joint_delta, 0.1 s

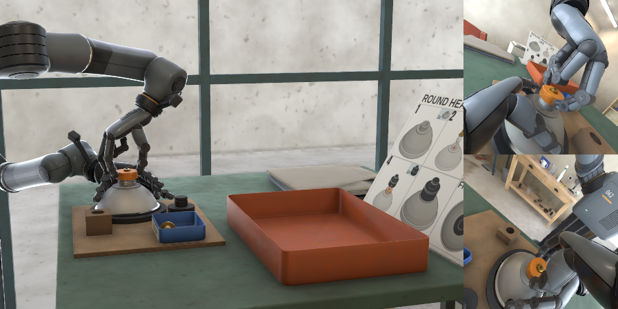R joints 94 40 -86 77 127 -109 -135, 535 -106 107, 1 -1 -100, -98 -21 -1, 38, tips 17 16 124, 26 70 125, 6 71 125, -14 43 56. L joints 12 19 -44 110 8 -31 86, 537 -104 51, 11 -91 -40, -99 -8 -9, 96, tips 21 16 121, 31 -120 117, 6 -109 123, -22 -144 97. Torso joints 558. Base. Camera 590 -1480 388, 13 98 -18, 99 -13 -1

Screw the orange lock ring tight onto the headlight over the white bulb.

R501497486497503513497485t502522496i499490498m500489497r500500500 L500500499494504498501500t496490503i500500500m500513502r500500500 B500500500
